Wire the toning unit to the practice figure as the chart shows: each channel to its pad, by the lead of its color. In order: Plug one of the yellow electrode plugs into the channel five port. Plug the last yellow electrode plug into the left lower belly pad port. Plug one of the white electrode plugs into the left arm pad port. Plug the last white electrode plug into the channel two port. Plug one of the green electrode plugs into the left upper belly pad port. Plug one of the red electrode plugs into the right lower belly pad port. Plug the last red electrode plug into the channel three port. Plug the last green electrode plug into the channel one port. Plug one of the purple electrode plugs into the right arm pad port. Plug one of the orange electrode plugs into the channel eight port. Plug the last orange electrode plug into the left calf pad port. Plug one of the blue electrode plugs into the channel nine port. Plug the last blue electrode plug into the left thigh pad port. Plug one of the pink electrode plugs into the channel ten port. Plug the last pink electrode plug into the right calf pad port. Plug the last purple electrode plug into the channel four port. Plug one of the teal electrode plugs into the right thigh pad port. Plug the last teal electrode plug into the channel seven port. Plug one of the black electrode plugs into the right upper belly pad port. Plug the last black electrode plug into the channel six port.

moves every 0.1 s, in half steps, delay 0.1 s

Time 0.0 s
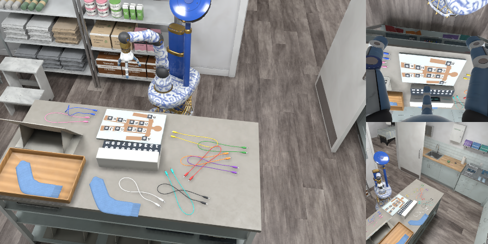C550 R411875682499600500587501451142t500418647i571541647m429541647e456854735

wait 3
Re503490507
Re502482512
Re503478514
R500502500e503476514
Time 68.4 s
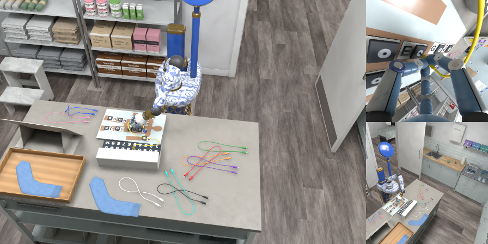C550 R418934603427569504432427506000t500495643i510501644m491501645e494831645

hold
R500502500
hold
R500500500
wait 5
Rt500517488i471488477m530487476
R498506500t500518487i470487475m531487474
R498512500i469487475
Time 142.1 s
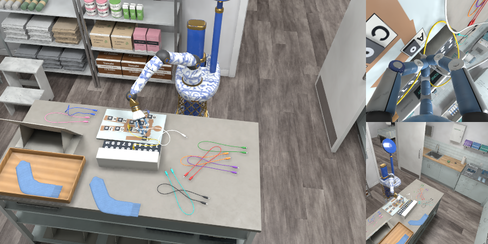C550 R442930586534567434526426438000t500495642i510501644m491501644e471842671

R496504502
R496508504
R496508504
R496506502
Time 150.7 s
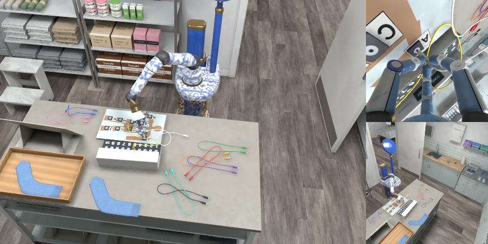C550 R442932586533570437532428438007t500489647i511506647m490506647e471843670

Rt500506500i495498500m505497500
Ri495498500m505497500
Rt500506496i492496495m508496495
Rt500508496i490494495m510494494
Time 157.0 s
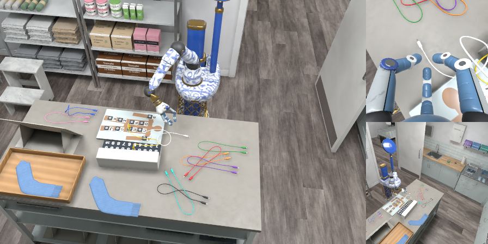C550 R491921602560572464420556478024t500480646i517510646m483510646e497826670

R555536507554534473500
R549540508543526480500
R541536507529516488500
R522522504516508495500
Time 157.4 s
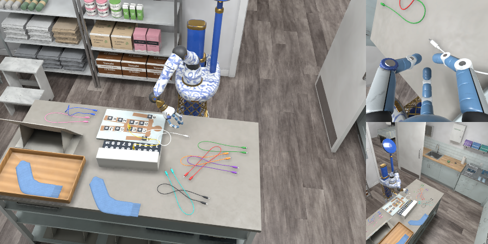C550 R502928604566571475430570516024t500480646i517510646m483510646e499829665

R506506501504502498500
hold
hold
R516514475500494500500
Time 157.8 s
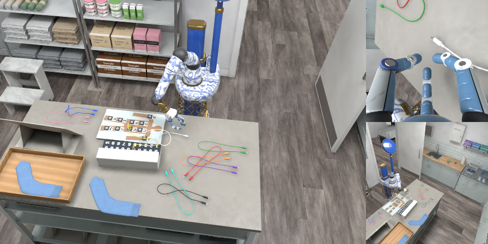C550 R505931605567571477433571523024t500480646i517510646m483510646e500830663

R530530453500490500500
R530540455500490500500
R521540468498492500500
R511536483
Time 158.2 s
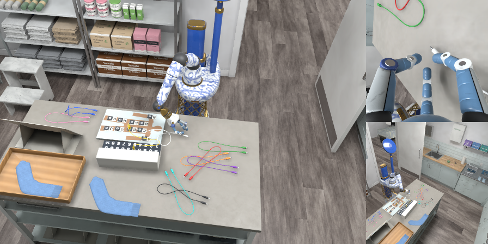C550 R510938597568571483432571518024t500480646i517510646m483510646e500839655

R503532494
R500526498
R500520500
hold
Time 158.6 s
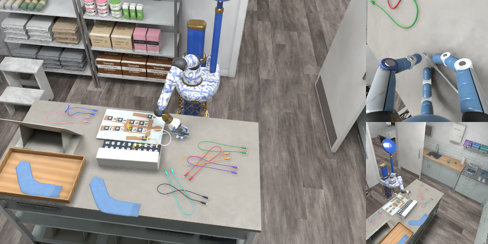C550 R511945595569571483432571517024t500480646i517510646m483510646e499842652

R500504502i500501501
Ri500502501
hold
Rt500502500i498501501m501501501
R502506500t500504500i496500501m503500501e507504493
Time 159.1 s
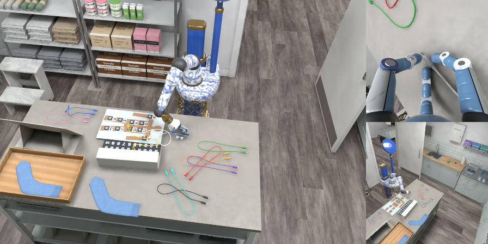C550 R511945595568571482431571517021t500481646i517508646m483508646e499842653

R502510500m503500501
R502510500t500504501i496500501m504500501
R500508500t500504500i496501501m504501501
R502508500t500505500i495501501m504502501
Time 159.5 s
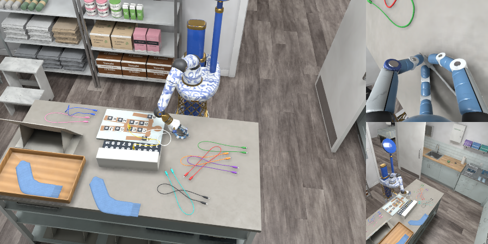C550 R511946595568571482431571517010t500486647i512503646m487503646e500843652

R502510500t500503499i496502499m504503499
Rt500511494i486496492m515497492
Rt500519488i475491483m525491483
Rt500523485i471489478m529489479
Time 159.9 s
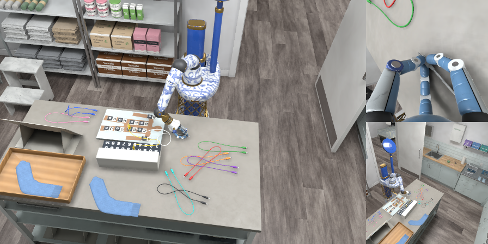C550 R511946595569570482432571517005t500489645i510501645m489501644e499844651

hold
Rt500520487i473491480
R500506502t500519488m527491480
R500496502
R500484502
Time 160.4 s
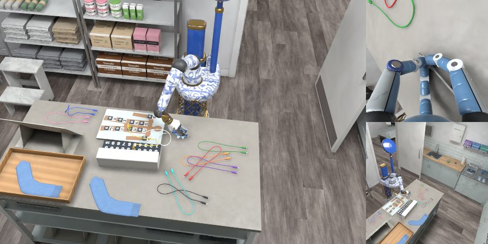C550 R511946595569570482432571517002t500492643i509500644m490500644e499843652

R500474500
R500474500
R500484500
hold
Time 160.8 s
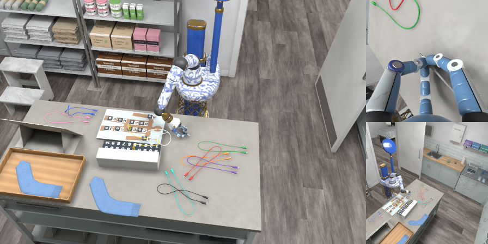C550 R511941595568571482431571517001t500493643i509500644m490501644e501840654

hold
hold
R491462493489496511500i473491479
R481424486476492524500
R479410486467486533500
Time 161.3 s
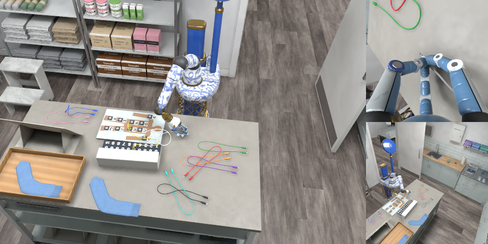C550 R509936594564574479427567511001t500493643i509501644m490501644e503833658

R479410484463480539500
R479414484463478543500
R474420482464478545500
R468430477466476545500
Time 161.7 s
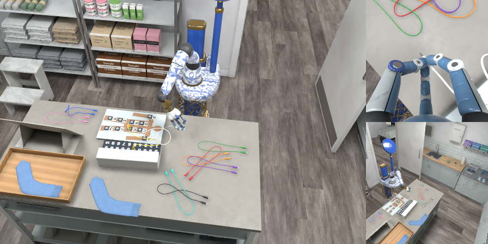C550 R504916590544582465410541483001t500494643i509501644m490501644e510820672

R461440471468476547500
R453452464470476549500i473490479
R445466460474478550500
R438482455478478552500
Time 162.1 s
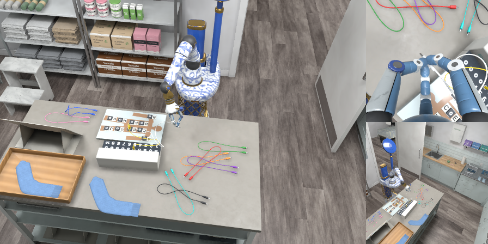C550 R493904582522584451408501461001t500494643i509501644m490501644e513816678

R436492453480476554500
R432500452485476555500
R430504450487476557500
R427506446489476557500
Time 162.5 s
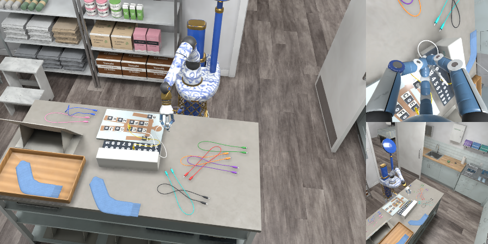C550 R478902571497581442426459447001t500494643i509501644m490501644e512819673

R423514446491476557500
R425540448495476555500
R434564453500478548500
R457578471503484532500
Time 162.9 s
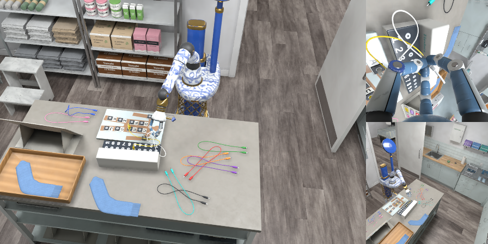C550 R461908559477573436460432438001t500494643i509501644m490501644e508828663

R481580490501492516500
R492566499501498506500
R498550500
R502526500
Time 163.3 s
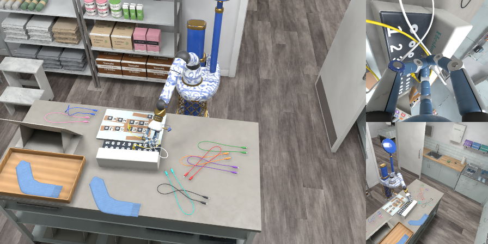C550 R457922556473571435472430435001t500494643i509501644m490501644e502834658

R500508502
Rt500517489i472489478m528489479
hold
hold
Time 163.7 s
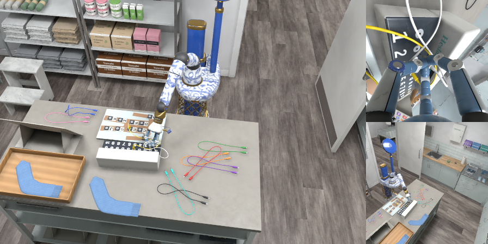C550 R457925556472571435472430435001t500494643i509501644m490501644e502835658

R500504500i472488478
R500508498500498500500
R500508498
R500508498502498500500
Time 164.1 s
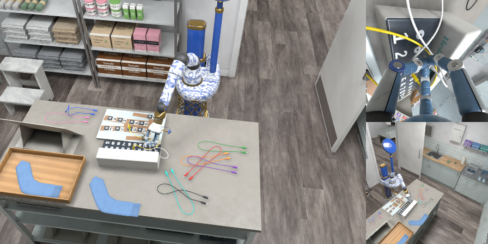C550 R457926556473571435472430435000t500495643i509501645m490500644e501835657

R502508498
R500506500i475485479
R500504500
R500504500t500492504i503500501m501508502
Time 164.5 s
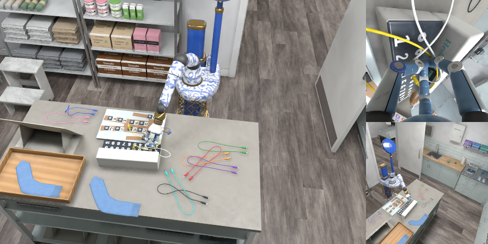C550 R457927556473572435473430434000t500497642i505505644m491497643e501836657

Rt500501500i491493494m513501495
Rt500510494i480488485m524494485
Rt500517489i473485478m530490478
R500500500
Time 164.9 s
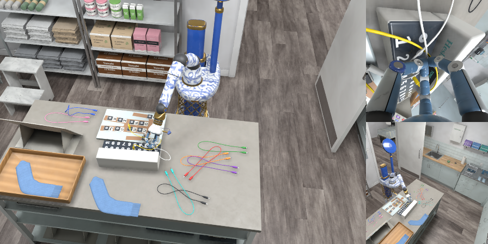C550 R457928556474572435473430434000t500496642i505504644m491499644e500836657

hold
Rt500514491i478484481m528490480
R500496500m527491480
R500490500
R500484500i479484482m527491481
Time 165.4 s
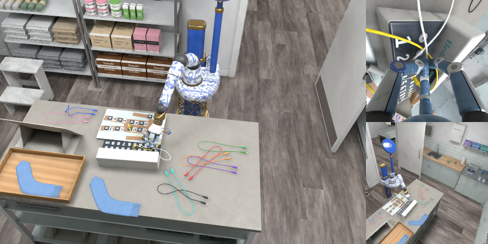C550 R457927556474572435473430434000t500496642i503506644m491499644e501836657

R500482500t500513492m526491482
R500488500i480485482m526492482
R500494500t500512492i480485483m525492482
Rt500494504i505499502m501506502
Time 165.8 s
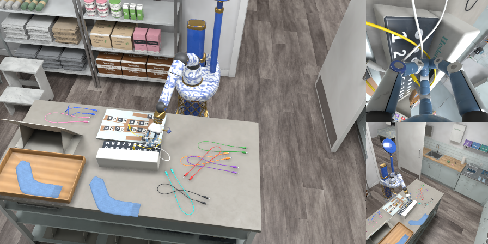C550 R457924556474572435473430434000t500496642i503506644m491499644e502835658

Rt500499501i496494497m509501497
Rt500507496i486489489m519495489
R502498502t500497502i502500501m502504500
R517490515501506492500t500498502i500498500m504502499
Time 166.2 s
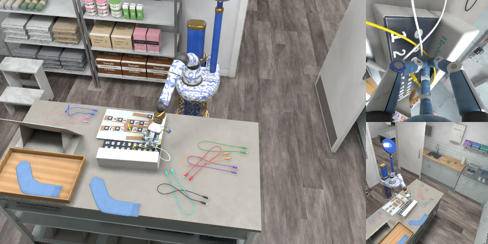C550 R457924556474572435473430434000t500494644i505505645m491501646e502835658

R534478527500514482500t500498501m505502499
R543478535501524470500t500498502i502500501m501502501
R541484533501534460500t500498501
R536490527500538458500t500499501
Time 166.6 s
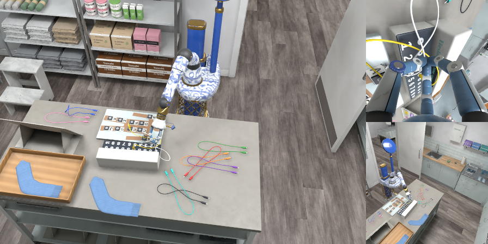C550 R466920563479577440447439441002t500490647i508504646m492505647e509828662

R530494526500536456500
R528498524500536456500
R526496522500536456500
R526498520500536456500
